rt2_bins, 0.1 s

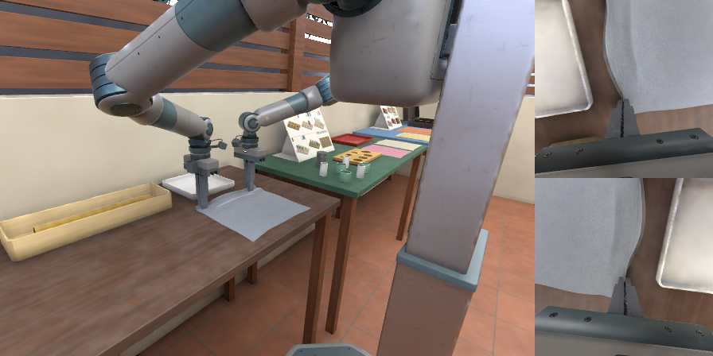R 571 -155 13, -2 0 -100, 100 -1 -2, 2. L 571 73 13, -2 0 -100, -100 0 2, 2. Base. Camera -155 619 430, 60 -73 -33, -76 -65 4

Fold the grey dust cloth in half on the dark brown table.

0 124 128 136 128 128 128 255 124 128 136 128 128 128 254 128 128 128
